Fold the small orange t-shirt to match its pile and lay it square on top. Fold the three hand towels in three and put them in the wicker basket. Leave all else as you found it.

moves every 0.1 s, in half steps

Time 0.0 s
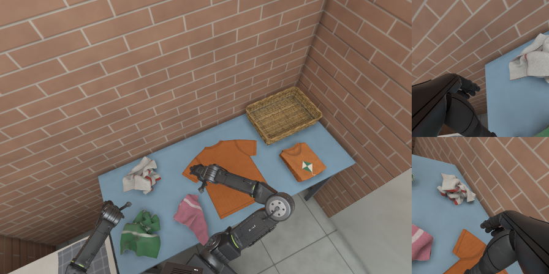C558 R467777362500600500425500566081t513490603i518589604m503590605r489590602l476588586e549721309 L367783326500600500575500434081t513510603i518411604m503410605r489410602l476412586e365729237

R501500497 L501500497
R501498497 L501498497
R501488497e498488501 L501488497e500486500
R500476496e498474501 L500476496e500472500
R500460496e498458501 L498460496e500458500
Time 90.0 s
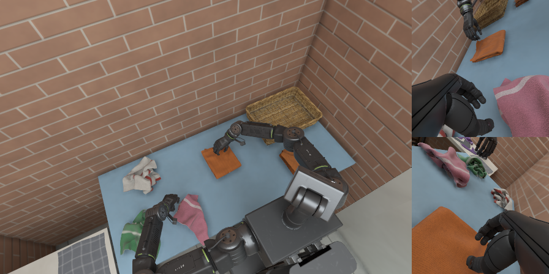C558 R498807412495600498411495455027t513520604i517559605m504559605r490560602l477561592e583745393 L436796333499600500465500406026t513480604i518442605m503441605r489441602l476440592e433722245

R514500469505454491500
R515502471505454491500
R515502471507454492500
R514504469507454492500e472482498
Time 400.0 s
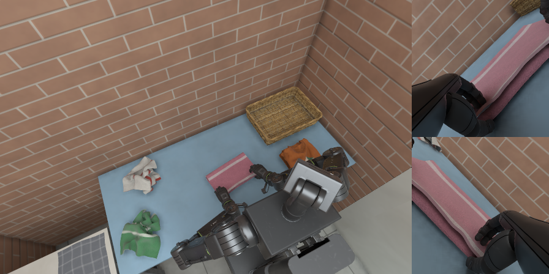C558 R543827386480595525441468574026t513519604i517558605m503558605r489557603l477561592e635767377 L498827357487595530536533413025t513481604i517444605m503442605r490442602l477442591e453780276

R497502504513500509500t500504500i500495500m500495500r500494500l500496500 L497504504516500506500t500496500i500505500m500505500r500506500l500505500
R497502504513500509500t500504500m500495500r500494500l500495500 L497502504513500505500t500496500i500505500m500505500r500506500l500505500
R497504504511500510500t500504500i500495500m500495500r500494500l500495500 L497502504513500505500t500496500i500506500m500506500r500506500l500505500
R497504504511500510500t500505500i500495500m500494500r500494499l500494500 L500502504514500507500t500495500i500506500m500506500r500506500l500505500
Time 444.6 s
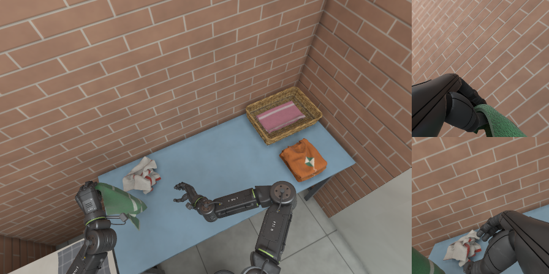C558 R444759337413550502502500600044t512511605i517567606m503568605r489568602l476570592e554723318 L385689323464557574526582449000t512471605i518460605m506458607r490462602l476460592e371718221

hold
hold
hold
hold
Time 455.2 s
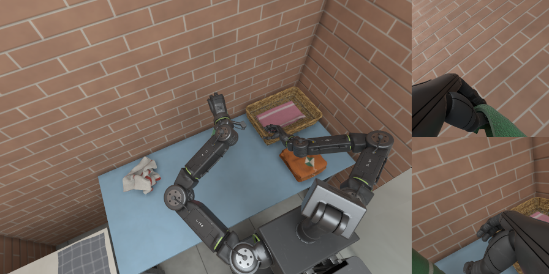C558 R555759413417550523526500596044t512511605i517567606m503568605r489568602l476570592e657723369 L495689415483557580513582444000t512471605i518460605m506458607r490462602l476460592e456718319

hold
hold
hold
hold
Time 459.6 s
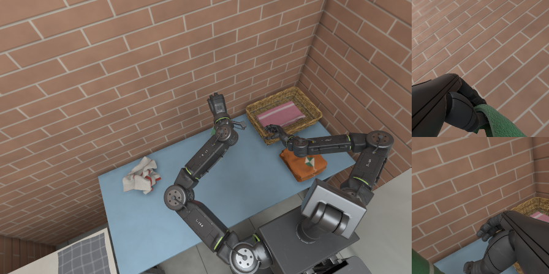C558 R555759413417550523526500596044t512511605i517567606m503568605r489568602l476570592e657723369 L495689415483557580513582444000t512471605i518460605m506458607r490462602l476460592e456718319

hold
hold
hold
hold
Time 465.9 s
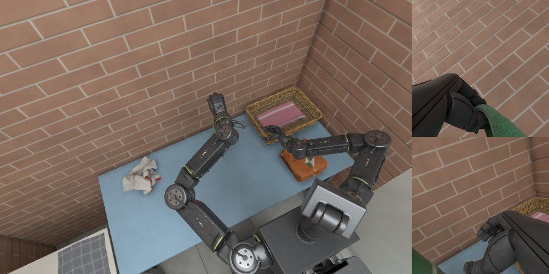C558 R553760413415546527529498596044t512511605i517567606m503568605r489568602l476570592e655724370 L494689415482559578516580443000t512471605i518460605m506458607r490462602l476460592e457717319

R468506480518514520500e457554522 L487500500490482487500
R466506479521516521500e461566521 L485500501491480485500
R465506477521516521500e455576517 L486500502492480484500
R463506478523516520500e450582512 L485500501491480482500e519474513
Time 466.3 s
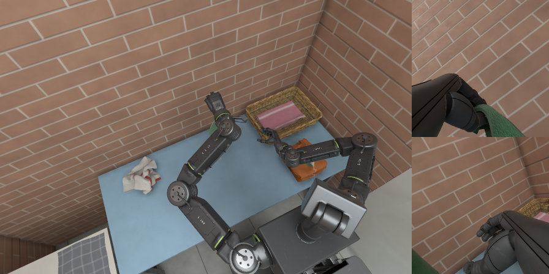C558 R547760410414533539538491592044t513511605i517567606m503568605r489568602l476570592e649735374 L492690415478565573530575441000t512471605i518460605m506458607r490462602l476460592e460715322

R463506478522514518500e448582507 L487500500492480484500e514462507
R463506478522514518500e446582503 L487500500494480483500e507436497
R460506477521514517500e448598487 L487500500496480482500e508420483
R460504477523514516500e448618469 L484500499498480481500e509412481
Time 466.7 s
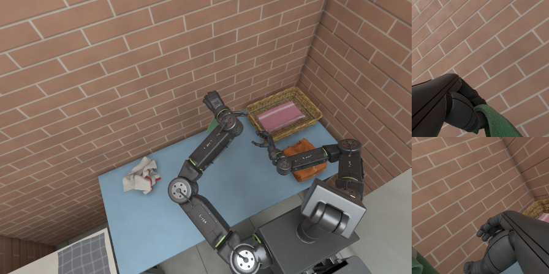C558 R541760407415518549546484587044t513511605i517567606m503568605r489568602l476570592e640749374 L490690416477570567544569443000t512471605i518460605m506458607r490462602l476460592e461706322

R463504478524514513500e448622456 L481500498497480479500e513418481
R464506479523514511500e444612451 L481500498499480478500e517428485
R464506479522516509500e440594453 L482500500500480480500e521436488
R461506478522514509500e438580456 L484500499501478479500e524442491
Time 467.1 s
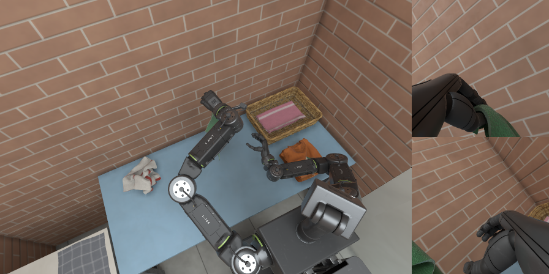C558 R535760404418505557555477580044t513511605i517567606m503568605r489568602l476570592e631768367 L487690417478574564558563448000t512471605i518461605m506458607r490462602l476460592e463694319

R460504477522514509500e437568459 L484500499502478481500e525448493
R459502478523514507500e436558462 L483500497504478480500e526454494
R459500478522514505500e435548464 L483500497504478480500e526458494
R459500478522512505500e435544464 L483502497506478480500e527462496
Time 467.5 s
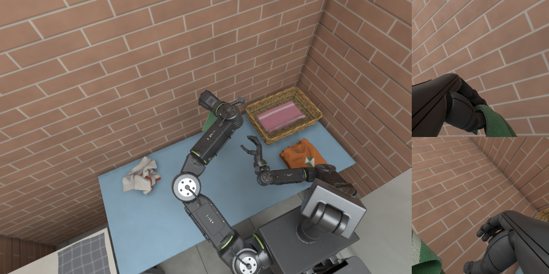C558 R528760401423494564562469572044t513511605i517567606m503568605r489568602l476570592e620779360 L484690417479575563571556458000t511471605i518461605m506458607r490462602l476460592e467686317

R459498478522512505500e436540464 L486502498507478481500e528466498
R459498478521512503500e437536461 L486502498509478482500e526470499
R458496476521512501500e437530461 L484502499509478482500e526472499
R456494477521512501500e437526461 L483502497511478481500e526474499
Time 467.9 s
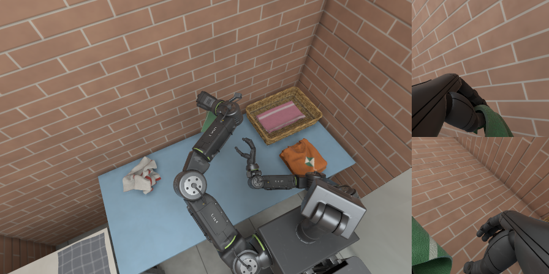C558 R521759398428484568568462563044t513511605i517567606m503568605r489568602l476570592e610786353 L481691417479574564582549470000t511471605i518461604m506458607r490462602l476460592e471680316

R456496477520512500500e437522461 L483502497511478481500e527476501
R456494477520512500500e437520461 L485502496514478482500e527480501
R459496478519510498500e443516463 L488504497513478485500e526482503
R464494479516510497500e448512465 L488504497514480487500e524484504
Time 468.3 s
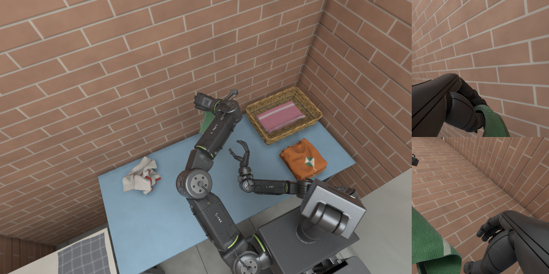C558 R513758394433477571572455553044t513511605i517567606m503568605r489568602l476570592e599789346 L478691417478572566590542485000t511471605i518461604m506458607r490462602l476460592e475677316

R470496483514508496500e457508469 L490502498511484490500e521488503
R479498488510506498500e467504478 L492502497508488494500e517492503
R488498493 L496502495505492496500
R496500495 L500502496
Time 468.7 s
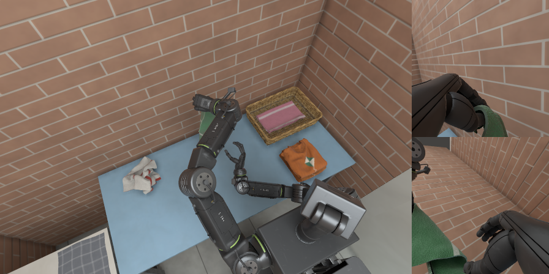C558 R509757392436473572573450547044t513511605i517567606m503568605r489568602l476570592e593791342 L476691417476569568592538494000t511471605i518461604m506458607r490462602l476460592e478675316

hold
hold
hold
hold
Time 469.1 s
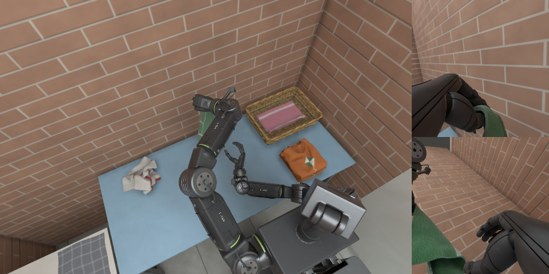C558 R509757392436473572573450547044t513511605i517567606m503568605r489568602l476570592e593791341 L476691417476569568593537495000t510471605i518461604m506458607r490462602l476460592e478675316

hold
R502500499 L505500497
L506500499
hold
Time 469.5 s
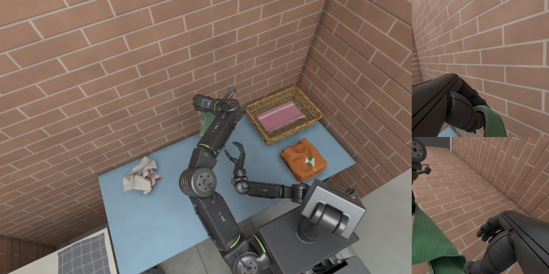C558 R509757392436473571573450547044t513511605i517567606m503568605r489568602l476570592e593791342 L476691417476569568593537495000t510471605i518461604m506458607r490462602l476460592e478675316

hold
hold
hold
hold
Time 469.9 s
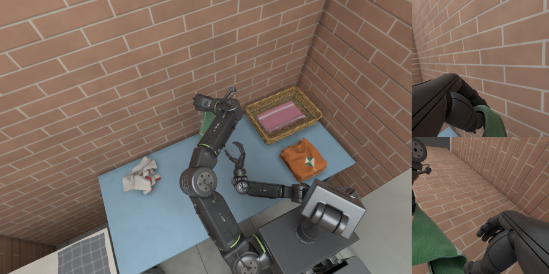C558 R509757392436473571573450547044t513511605i517567606m503568605r489568602l476570592e593791342 L477691417476569568593537495000t510471605i518461604m506458607r490462602l476460592e478675317

hold
hold
hold
hold
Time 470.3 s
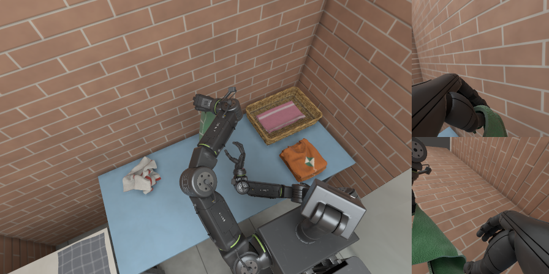C558 R509757392436473571573450547044t513511605i517567606m503568605r489568602l476570592e593791342 L477691417476569568593537495000t510471605i518461604m506458607r490462602l476460592e478675317

hold
hold
hold
hold
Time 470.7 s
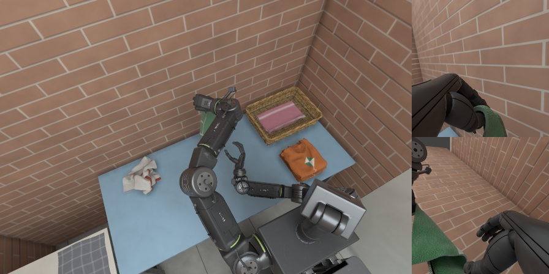C558 R509757392436473571573450547044t513511605i517567606m503568605r489568602l476570592e593791342 L477691417476569568593537495000t510471605i518461604m506458607r490462602l476460592e478675317

hold
hold
hold
hold
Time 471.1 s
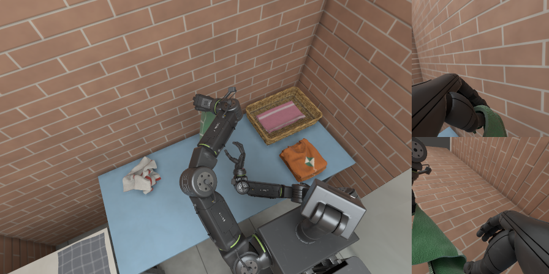C558 R509757392436473571573450547044t513511605i517567606m503568605r489568602l476570592e593791342 L477691417476569568593537495000t510471605i518461604m506458607r490462602l476460592e478675317

hold
hold
hold
hold
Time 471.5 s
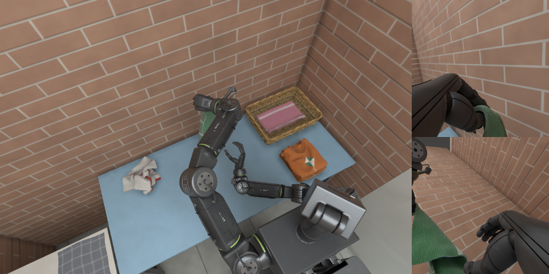C558 R509757392436473571573450547044t513511605i517567606m503568605r489568602l476570592e593791342 L477691417476569568593537495000t510471605i518461604m506458607r490462602l476460592e478675317

hold
hold
hold
hold
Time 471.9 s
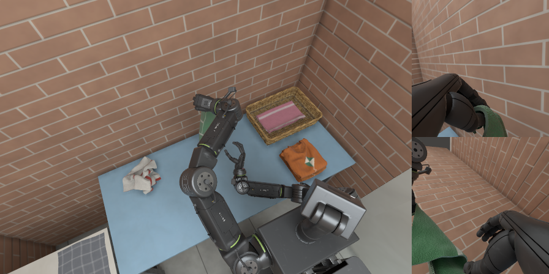C558 R509757392436473571573450547044t513511605i517567606m503568605r489568602l476570592e593791342 L477691417476569568593537495000t510471605i518461604m506458607r490462602l476460592e478675317

hold
hold
hold
hold
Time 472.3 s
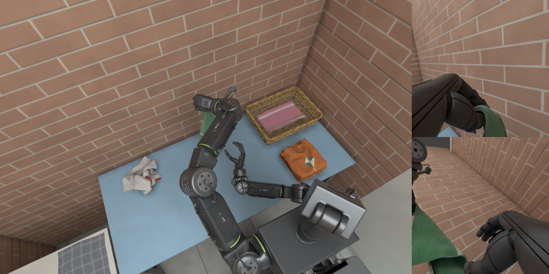C558 R509757392436473571573450547044t513511605i517567606m503568605r489568602l476570592e593791342 L477691417476569568593537495000t510471605i518461604m506458607r490462602l476460592e478675317

hold
hold
hold
hold
hold
